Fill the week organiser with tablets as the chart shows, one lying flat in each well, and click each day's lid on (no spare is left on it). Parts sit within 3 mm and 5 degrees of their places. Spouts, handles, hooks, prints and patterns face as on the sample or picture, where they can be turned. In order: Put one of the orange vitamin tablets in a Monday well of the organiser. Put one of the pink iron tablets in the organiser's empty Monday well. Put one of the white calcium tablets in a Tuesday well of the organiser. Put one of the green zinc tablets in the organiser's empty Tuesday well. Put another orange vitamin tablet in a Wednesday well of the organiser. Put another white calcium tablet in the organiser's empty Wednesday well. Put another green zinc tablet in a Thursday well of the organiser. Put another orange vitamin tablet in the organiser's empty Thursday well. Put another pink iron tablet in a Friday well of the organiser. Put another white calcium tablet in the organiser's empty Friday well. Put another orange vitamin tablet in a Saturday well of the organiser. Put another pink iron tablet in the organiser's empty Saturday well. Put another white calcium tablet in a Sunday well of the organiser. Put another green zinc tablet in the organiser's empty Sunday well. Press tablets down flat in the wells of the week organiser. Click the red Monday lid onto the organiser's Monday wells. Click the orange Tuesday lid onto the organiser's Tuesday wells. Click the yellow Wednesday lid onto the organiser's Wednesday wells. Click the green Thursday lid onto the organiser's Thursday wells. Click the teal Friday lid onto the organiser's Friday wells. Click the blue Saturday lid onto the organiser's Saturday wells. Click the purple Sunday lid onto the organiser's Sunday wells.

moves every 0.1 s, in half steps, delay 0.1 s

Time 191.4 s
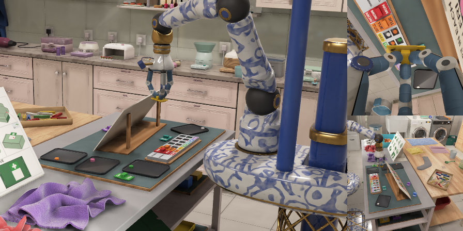C515 R492600680500600500477500597009t500487645i511507645m490506645e543515620

R531606487500464500500
R526602489500466500500
R519588489500470500500e467510517
R513572493500478500500e467514512
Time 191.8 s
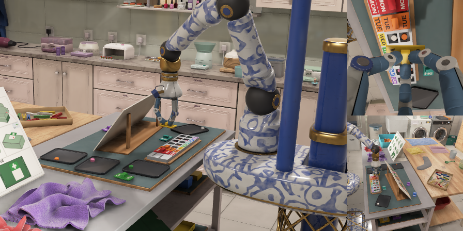C515 R500623677500600500452500588009t500487645i512507645m491506645e542515625

R508550497500488500500e472512510
R504532500e480508508
R500516500i479482483m520489486e489504503
Re497502501
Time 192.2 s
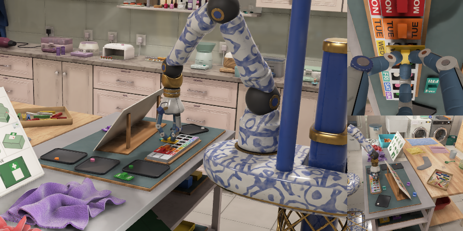C515 R502635676501600500443500582009t500487645i512507645m491506645e536517627

hold
Rt501513493i485486488m513492492
Rt501513493i485486489m512493493
R505504498499504502500t501513493
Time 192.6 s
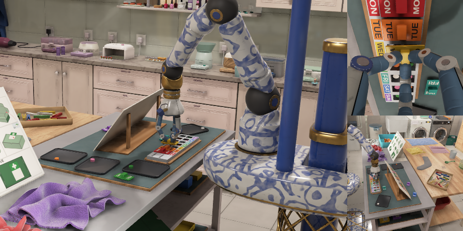C515 R502636676501600500443500582009t500487645i512506645m491506645e535518627

R510508498499506502500t501514493
R507510499500504500500
R502508501
R500508500
